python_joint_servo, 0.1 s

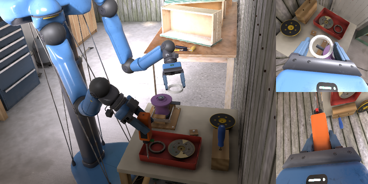R joints 26 26 111 28 -97 -26, 631 -369 1095, 71 18 -69, -24 97 1, 46. L joints -3 9 117 36 -92 140, 547 63 1004, 42 -61 -67, -82 -57 0, 78. Torso joints 684. Base. Camera 1064 -1038 1720, -48 71 -51, 86 50 -11
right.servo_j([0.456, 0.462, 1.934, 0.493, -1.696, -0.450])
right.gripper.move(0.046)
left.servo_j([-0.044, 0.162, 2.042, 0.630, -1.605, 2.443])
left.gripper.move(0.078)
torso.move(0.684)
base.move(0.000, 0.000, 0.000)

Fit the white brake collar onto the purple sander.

right.servo_j([0.456, 0.461, 1.938, 0.493, -1.699, -0.449])
right.gripper.move(0.036)
left.servo_j([-0.134, 0.008, 2.184, 0.530, -1.509, 2.558])
left.gripper.move(0.068)
